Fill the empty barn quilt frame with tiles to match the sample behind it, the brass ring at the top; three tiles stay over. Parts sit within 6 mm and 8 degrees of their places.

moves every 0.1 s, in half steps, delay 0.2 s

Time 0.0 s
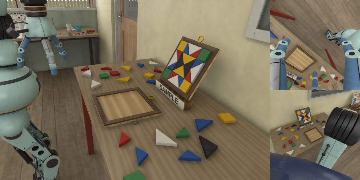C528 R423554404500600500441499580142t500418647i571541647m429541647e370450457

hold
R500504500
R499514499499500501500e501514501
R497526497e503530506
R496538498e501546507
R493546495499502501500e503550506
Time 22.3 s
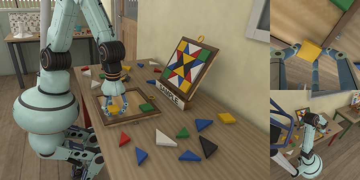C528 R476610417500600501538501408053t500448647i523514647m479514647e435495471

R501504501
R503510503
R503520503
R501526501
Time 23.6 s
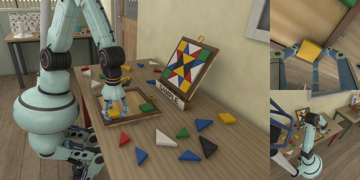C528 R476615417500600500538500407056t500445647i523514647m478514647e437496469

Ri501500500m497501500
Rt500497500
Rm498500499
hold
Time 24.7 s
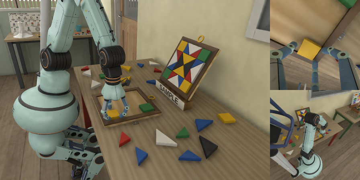C528 R476613417500600500538500407062t500441647i525515643m475515643e436495470

R546508420500536500500t500512490i498498499m502498499
R557510399500546500500t500512488
R562508390500552500500t500512492i499500500m501500500
R562506390500552500500t500503501i496498499m504498499
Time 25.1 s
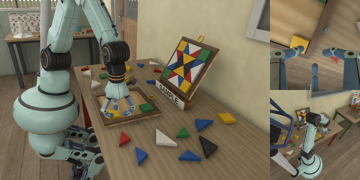C528 R482609407500600501522501402049t500461641i526515633m474515632e439498464

R560512391497550500500t500497502i499500500m501500500
R557524397497548500500t500500497
R546532417499540499500t500504496
R534532442497528497500
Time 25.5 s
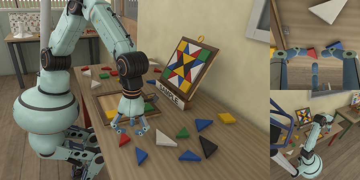C528 R496610383499600501483501401040t500468637i523513632m477513632e450512445

R517518471497514497500t500499500i500499500
R506506492499504499500t500501499i501500500
hold
Rt500502500
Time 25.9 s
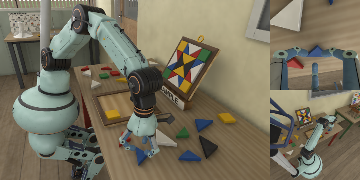C528 R503616370500600501462501408039t500471633i523514632m477514632e455525434

R500500500
R500504494
R502508490497502500500
R502516493
R501522499
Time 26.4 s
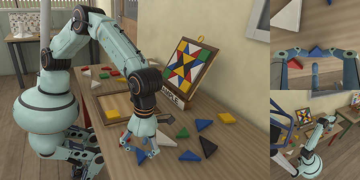C528 R504616369500600501462501408039t500472633i524514632m477514632e455526434

R500526500
R500524500
R500514500
hold
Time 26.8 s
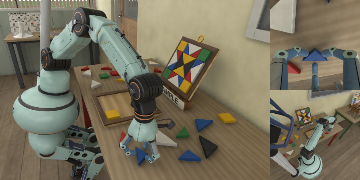C528 R504621368500600500461500408039t500472633i524514632m477514632e456528433

hold
Rt500505500i496498501m504498501
hold
Rt500505500i496498500m504497500
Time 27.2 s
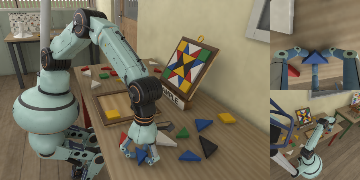C528 R504623368500600500461500408039t500472633i524514632m477514632e456528433

Rt500503500i495497500m505497500
Rt500498500i495497500m501499500
Rt500499499i498499499m502499499
Rt500502497i496498496m505497496
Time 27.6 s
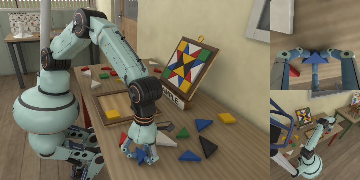C528 R504623368500600500461500408029t500477633i520512633m480512633e456528433

Rt500504497i495497495m507496495
Rm506497496
Rt500503499i495498498
Rm505497498
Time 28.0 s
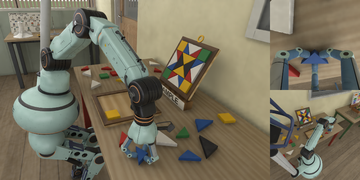C528 R504623368500600500461500408028t500477632i519510632m481511632e456528433

R500496500
R500472500
R497448503503500500500
R491450519503504500500
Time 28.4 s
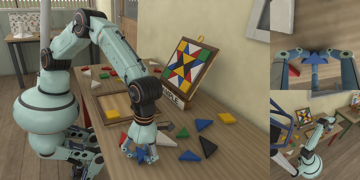C528 R504622368500600500461500408028t500477632i519510632m481510632e456528433

R482466540500510500500t500504498m506497497
R470474568500516500500i494498497
R459474589500520500500
R454482598500522500500m507497496
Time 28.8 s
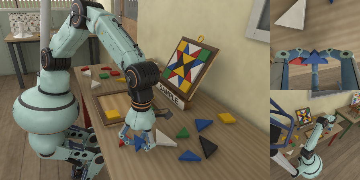C528 R501612374500600500456500410028t500477632i519510632m481511632e453521438

R453494600501522501500t500505498i493497496m508496496
R454500601501522501500
R454498601501522501500
R453498600501522501500
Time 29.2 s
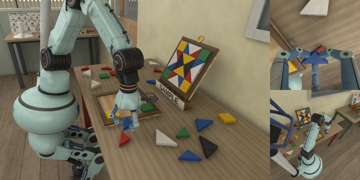C528 R491610396501600500442500419027t500477632i519510632m481511632e446506454

R454500598501524501500
R454504601503524500500
R456510597503522500500
R464514579501518501500
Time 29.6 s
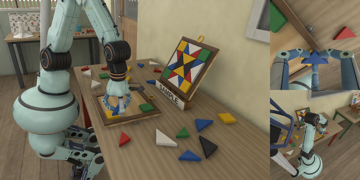C528 R482610415500600499430500428027t500477632i519510632m481511632e437496469

R475514555501512501500
R487508528
R497502508501502501500
hold
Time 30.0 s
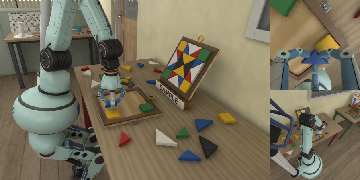C528 R473613433500600500421500439027t500477632i519510632m481511632e430492480

hold
R501508499
R503516497
R503520497
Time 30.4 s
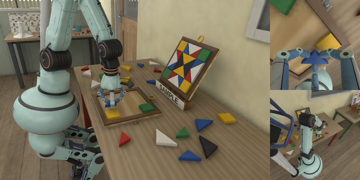C528 R473613434500600500420500439027t500477632i519510632m481511632e430492480

R501518499
R499512496
R499504493
hold
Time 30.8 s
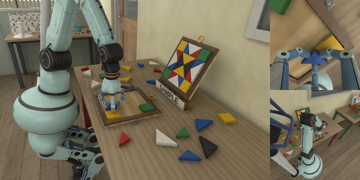C528 R473617433499600500421500439027t500477632i519510632m481511632e432493478

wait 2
Rt500503498i496498498m504498498
Rt500500499i499500500m501500500
Rt500498500i502501500m498501500
Rt500496500i504502500m497502500
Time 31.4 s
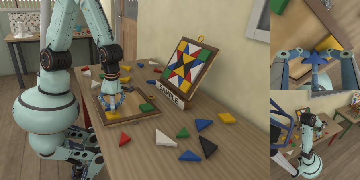C528 R473617432500600500421500439027t500477632i519510632m481511632e433493477

Rt500496500m497502499
Ri503502500
Rm498501500
Rt500500501
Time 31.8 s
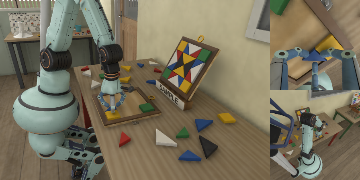C528 R473617432500600500421500439034t500474632i522512632m478512632e433493477

hold
hold
R500480500
R502464496501498499500i500501500
R508470476501494499500
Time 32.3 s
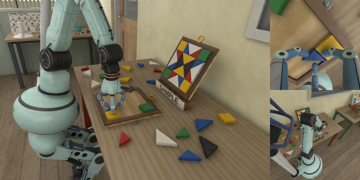C528 R473617432500600500421500439038t500473633i523513632m477513632e433493477

R516486453500490500500
R526494425500486500500
R534496407500482500500
R536498400499480501500
